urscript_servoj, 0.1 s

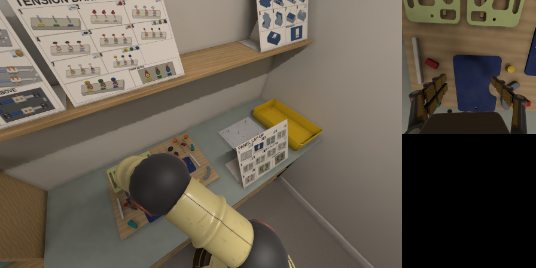R joints -71 29 26 90 0 35 22, 227 563 45, 0 0 -100, 75 -66 0, 112. Torso joints 260. Base. Camera 50 217 906, 63 12 -77, 19 -98 1
servoj([-1.2347, 0.5109, 0.4491, 1.5667, -0.0026, 0.6094, 0.3855])
rq_move(39)
set_torso([0.260])
set_base([0.000, 0.000, 0.0000])

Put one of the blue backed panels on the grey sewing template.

servoj([-1.2409, 0.4674, 0.4776, 1.6286, -0.0015, 0.5651, 0.3821])
set_base([0.000, 0.000, -0.0001])
